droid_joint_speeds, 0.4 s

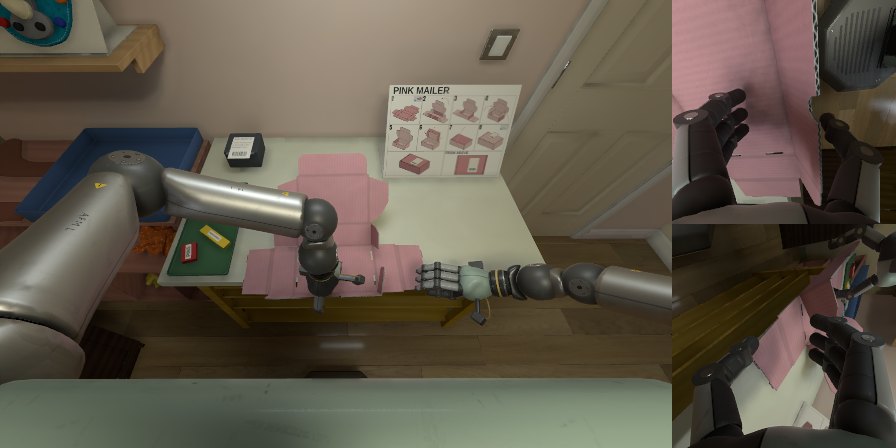R joints 55 79 -104 108 -12 25 37, 390 -238 50, 19 79 -58, 13 56 82, 59, tips 0 -39 145, 23 37 146, 0 38 146, -23 37 146. L joints 76 16 -107 109 -73 -25 168, 389 27 28, 8 -2 -100, -97 23 -9, 85, tips 0 52 145, 23 -51 147, 0 -51 147, -23 -51 147. Torso joints 794. Base. Head 0 55. Camera 126 -1 710, 57 0 -82, 0 -100 0

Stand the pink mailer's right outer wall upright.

[-0.05, -0.20, -0.01, -0.24, 0.07, 0.04, 0.02, 0.52, 0.000, 0.000, 0.000, 0.000, 0.000, 0.000, 0.000, 0.000, 0.000, 0.000, 0.000, 0.000, -0.05, -0.02, -0.10, -0.22, 0.18, 0.08, -0.34, 0.31, 0.000, 0.000, 0.000, 0.000, 0.000, 0.000, 0.000, 0.000, 0.000, 0.000, 0.000, 0.000, -0.003, 0.000, 0.000, 0.000, 0.00, 0.00]
